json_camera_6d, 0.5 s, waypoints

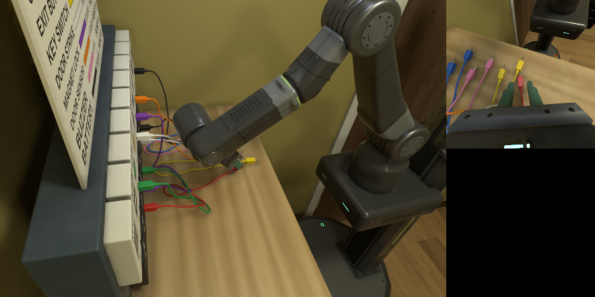R 29 34 851, 41 37 83, 61 56 -55, 28. Camera 643, 7 -73 -68
{"arm": {"position": [0.029, 0.034, 0.851], "rotation": [0.677, -0.736, -0.003, 0.612, 0.565, -0.554], "gripper": 0.028}}

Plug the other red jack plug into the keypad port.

{"arm": {"position": [0.040, 0.043, 0.872], "rotation": [0.680, -0.733, -0.006, 0.606, 0.567, -0.558], "gripper": 0.028}}
